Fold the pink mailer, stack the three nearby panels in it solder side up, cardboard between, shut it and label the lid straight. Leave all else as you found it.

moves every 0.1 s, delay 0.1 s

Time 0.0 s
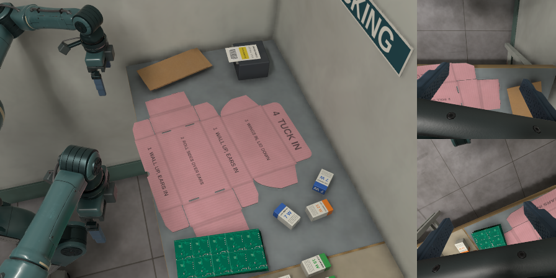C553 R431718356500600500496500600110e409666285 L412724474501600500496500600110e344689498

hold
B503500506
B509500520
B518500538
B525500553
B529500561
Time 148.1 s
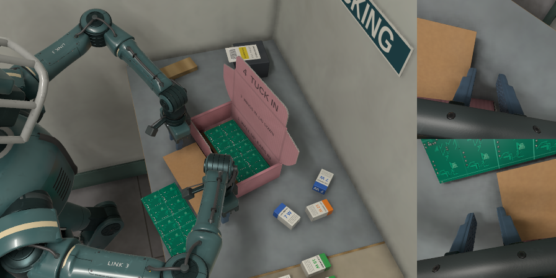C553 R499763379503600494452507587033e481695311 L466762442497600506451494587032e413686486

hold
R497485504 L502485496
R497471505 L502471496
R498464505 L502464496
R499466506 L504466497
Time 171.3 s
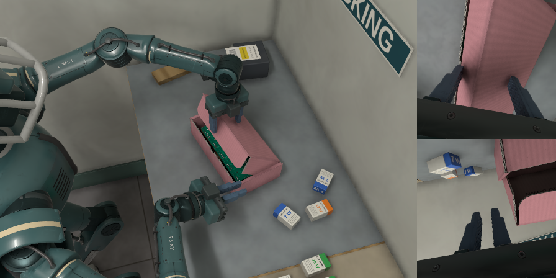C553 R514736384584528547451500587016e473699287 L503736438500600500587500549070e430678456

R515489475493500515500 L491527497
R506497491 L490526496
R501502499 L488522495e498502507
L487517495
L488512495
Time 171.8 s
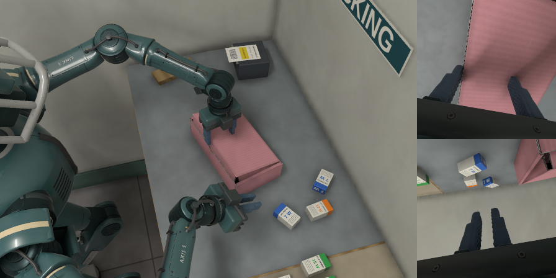C553 R520731373575550543450500587016e466689277 L499747436501600501587499549070e429679461

L491512496
L495509497
hold
L497504499
hold
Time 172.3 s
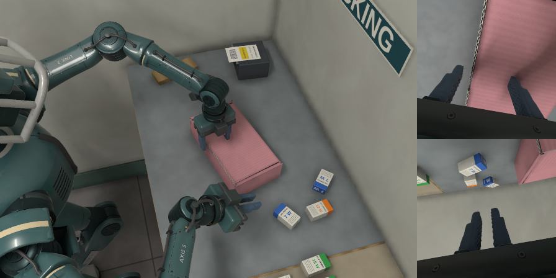C553 R520731373576549543451500587016e466689278 L496750434502600501587498549070e428679463

hold
L497482499499500502460
L497462503500500501460e494481501
L500458520502502495460e485476513
L499471537503504489500e476477527
L498487552504505485500e468484539
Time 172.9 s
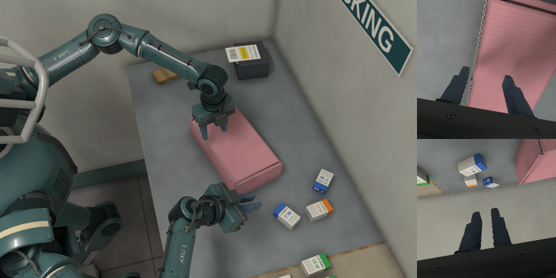C553 R520731373576549543451500587016e466689278 L495739437504600502588496548047e424672465

L497498559505505483500e464491543
L497504561506505482500e462498542
L498505561506506481500e461502539
L497505561506506481500
L497504560506506481500e458518537
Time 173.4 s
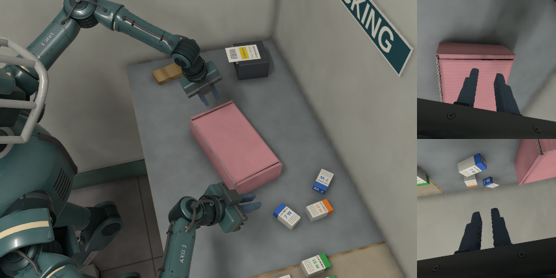C553 R520731373575549543450500587016e466690278 L493737467535593510586464537025e405668486

L497503560507506482500e459524533
L497503561507505482500e459522527
L497503560506505481500e462520521
L497503559506506481500e463527519
L497503560506506481500e467530515
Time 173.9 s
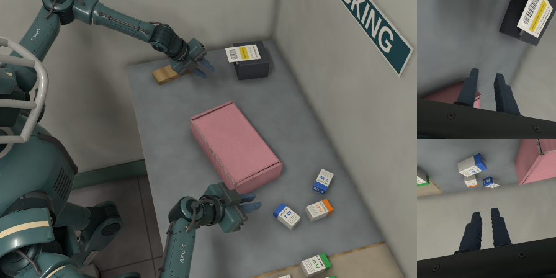C553 R520731373575549543450500587016e466689278 L491738500565574515571433522025e383679502

L498503558506505481500e474526510
L505507546506503481500
L513512532505502480500
L517516518504503482500
L516515509503502485500
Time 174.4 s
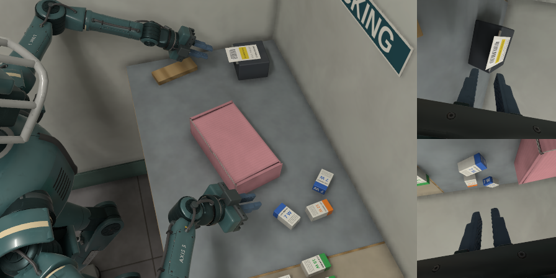C553 R520731373576549543451500587016e466689278 L492742526588545516544411508025e373694506

L516513505502500487500
L515513504501499488500
L512512503501499491500
L506507502
L502501501500500498500
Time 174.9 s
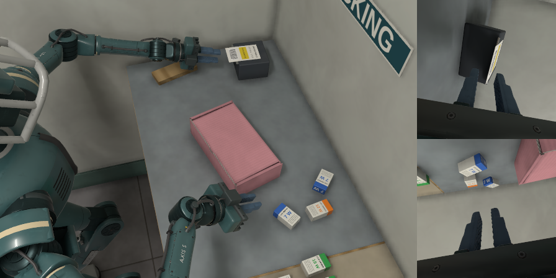C553 R520731373575549543451500587016e466689278 L500749529596524516524403504025e376717503

hold
hold
L508502501
L515503502
L518502502499500500500
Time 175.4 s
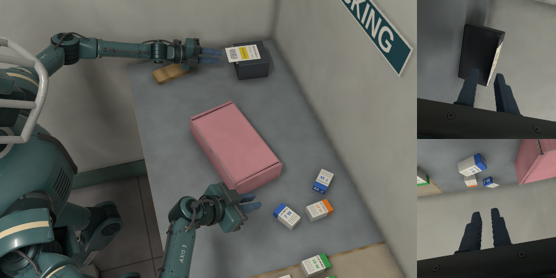C553 R520731373576549543451500587016e466690278 L501750530596522517522403503025e378719502

L517501502
L516500502
L515500502
L509499502
L503500501
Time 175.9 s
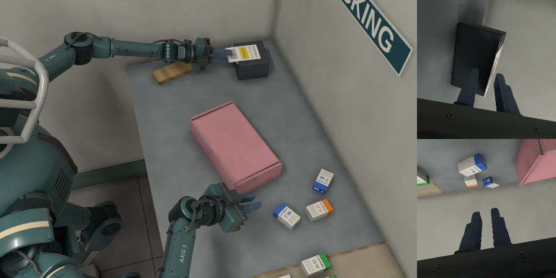C553 R520731373576549543451500587016e466689278 L510751531596522516522403504025e389716499

hold
hold
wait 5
L500501499500500500474
hold
L500500500
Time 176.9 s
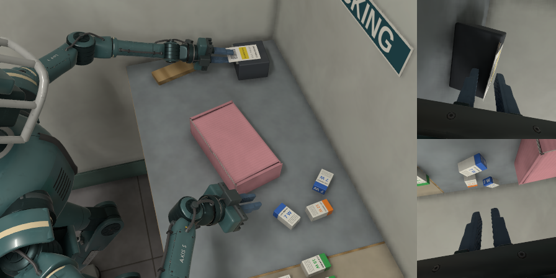C553 R520731373576549543451500587016e466690278 L511751531596522516522403504025e390715499

hold
hold
hold
hold
hold
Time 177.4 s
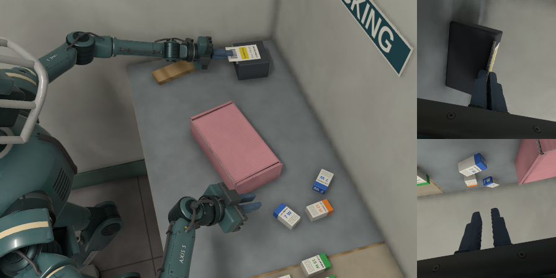C553 R520731373576549543451500587016e466689278 L511748531597520516520402504000e390715499

hold
hold
L498506500
L497499499
L493490499
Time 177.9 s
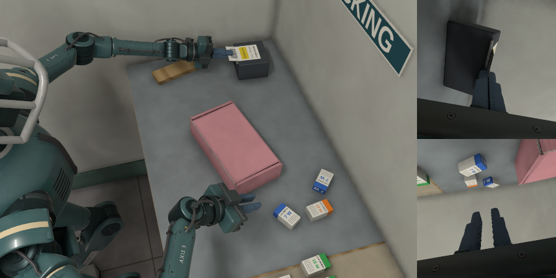C553 R520731373576549543451500587016e466690278 L511748531597520516520402504000e390715499

L488479498
L479473497500500500500
L472473495
L471477488500499499500
L478482476500498499500
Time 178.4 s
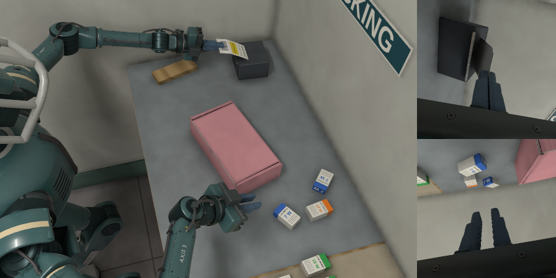C553 R520731373575549543450500587016e466690278 L501736529596522517521402504000e378710504

L485488467500498499500
L494491455501496499500
R500500502499499501500 L500496444501494499500
R504497520495493504500 L504499438500494499500
R508493542491485508500 L505499437500494499500
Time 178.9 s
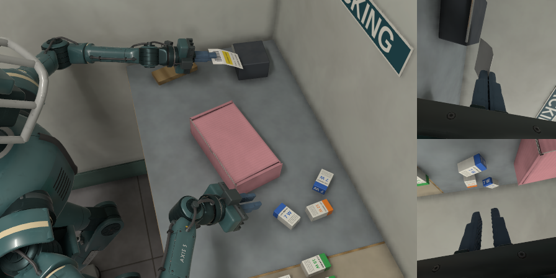C553 R520731374574551544449500586016e466689278 L497732506595520524520402505000e369724502

R510490555489481510500 L505500439500493499500e526527481
R509489556489481510500 L504501438500493499500e531526477
R508488554489481510500 L504500437500494499500e534525472
R508488554489480510500 L504501437500494499500e537525467
R507489555489480510500 L504500438501493499500e539522462
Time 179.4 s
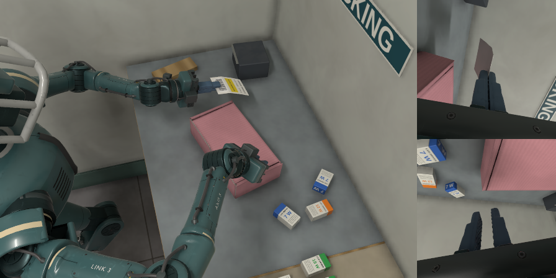C553 R525725403547571552423505563016e476677301 L499732473592518535517402507000e383739491

R505490555490480510500 L504501437501493500500e540519458
R497493555493484508500 L505500437500494499500
R489500554495489505500 L504501439500494499500
R482507551497495502500e495504551 L503509449500495500500
R479514545e493502540 L502517462500496500500
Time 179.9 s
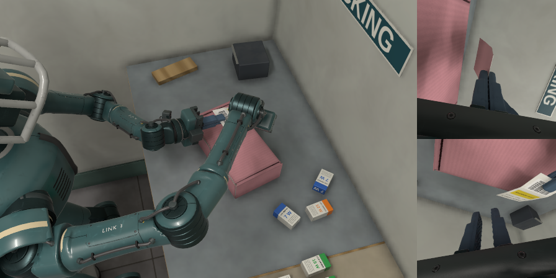C553 R524723432522584550408501539016e479678334 L502732440587517546515401508000e404749468

R486525529 L501515479
R495533512 L501507492
R500525501
R500510499 L500500500
hold
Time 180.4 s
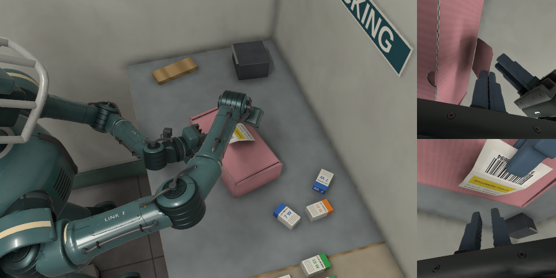C553 R518735442522584550408501539016e478682346 L503737432586517548514401509000e408751459

hold
hold
hold
L501506501501500500500
R500502500 L501513501
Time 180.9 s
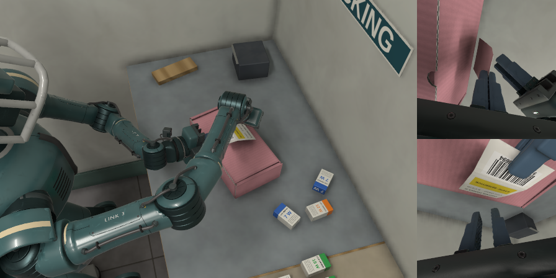C553 R519735442522584550408501539016e478683346 L503737432586517548514401509000e407751459

R501511501500499500500 L500516500
R501520501 L498516499
R502525501 L497515499
R502524501e500510501 L497513499
R501520501e500508502 L498509499
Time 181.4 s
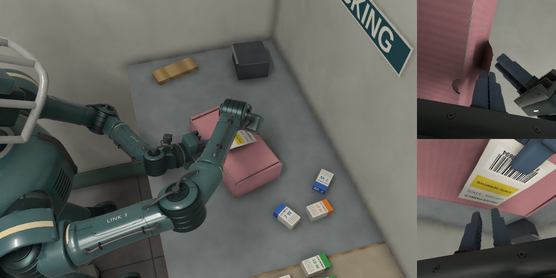C553 R519743442521584550408501538016e478687346 L502745432586516548514401508000e405754459

R500514500e500505501
R500512500
R500511500
R500507500
R500506500500500500500
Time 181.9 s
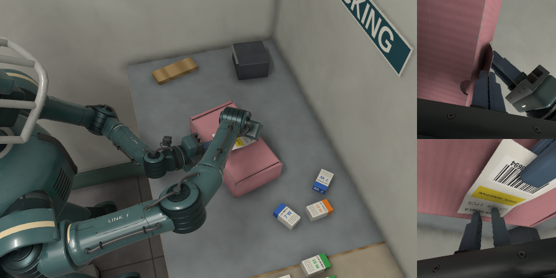C553 R519749442522583551408501539016e478690347 L502747432586516548514401508000e404754459

L500500500
hold
L500500500500500500510
R500507500
L498500499
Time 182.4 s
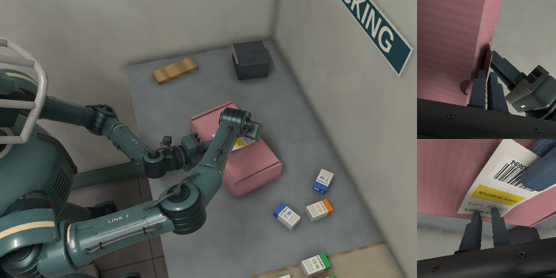C553 R519749442522583551408500539016e479690347 L502746432586516548514401508009e404754459

L491499495
R500507500 L482497494
L475495509499500501500e488501515
R500506500 L472493527499499503500
R499499499 L472492540499499503500
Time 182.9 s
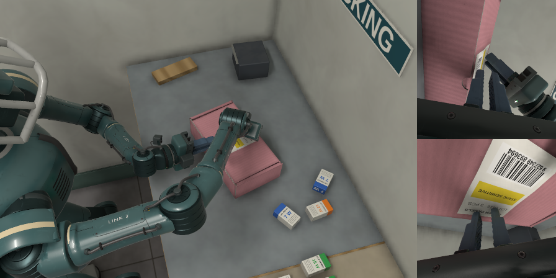C553 R519749442522583551408500539016e479690347 L493745433586517548515402508010e401755461

R496492497 L474491545499500503500
R484491491 L474491546498500503500
R474496485 L475491542
R480508488e502491484 L484494526499500501500
R493515496e501501498 L495498510500500501500
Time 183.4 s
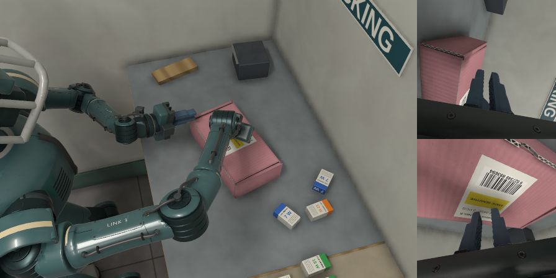C553 R512747438522583551408501538016e480686341 L479740455585523548520403511010e384752480

R500512500e500503502
R499505500
R498499499
R495492497
R483491491
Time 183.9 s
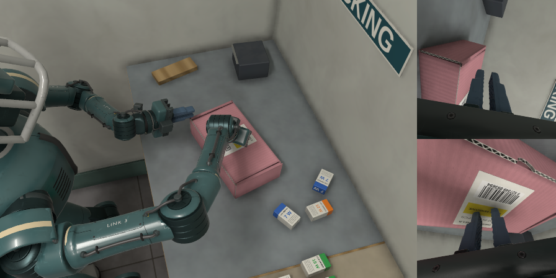C553 R511749437522583551408500538016e480685340 L479740456585523548521403511010e382750482

R474497486
R481508489
R494514496
R499512499
hold
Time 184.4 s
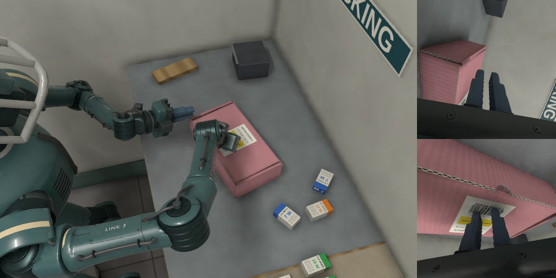C553 R503750433522583551408500538016e480682335 L479740456585523548520403511010e382750482

L500501500
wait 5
L501501501
hold
hold
hold
R498491498499500501540e498490500 L497491504500500500540
R498476494499500501540e497484493 L494483508500500500540
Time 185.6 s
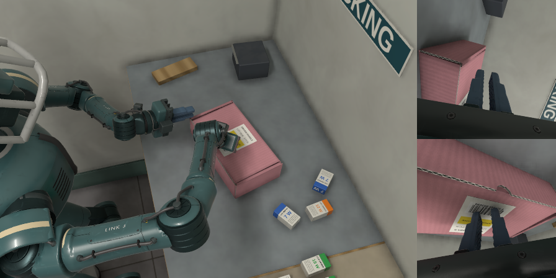C553 R503750433522583552408501538016e480682335 L479740456585523548520403511010e382751482

R501465477500500500540e497480474 L493478509500500500540
R503469456499500500533 L493479509500500500540
R505472445 L493479509
R504473443500500501500 L492479509
R504473442 L492479509e500487510
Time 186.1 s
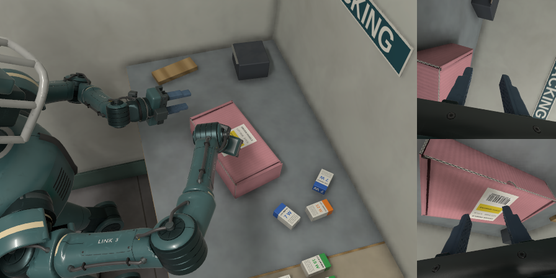C553 R504735417522583551408501538054e478674318 L475730461585523547520403511047e382746486

R505474441 L493479509
R505473441e479500447 L493479510
R504475446e478502453 L493481509
R502484466e486503472 L496487505
Re495502490 L499495502
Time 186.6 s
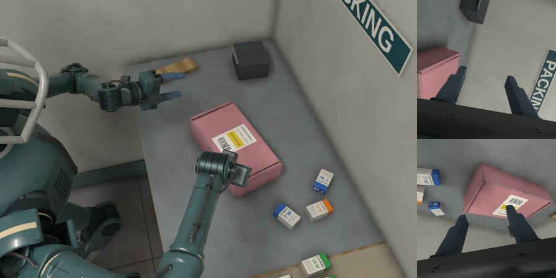C553 R507721387522583551408501539060e470674289 L471719465585523547520403511060e381740491

R501500499
hold
hold
hold
hold
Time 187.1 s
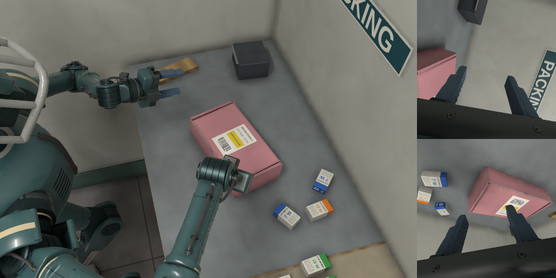C553 R507720384522583551408501539060e468674287 L471717466585523548520403511060e381739491

hold
hold
hold
hold
hold
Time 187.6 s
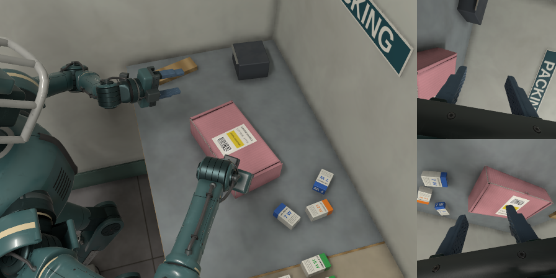C553 R507720384522584550408501539060e468674287 L471717466585523548520403511060e381740491

done
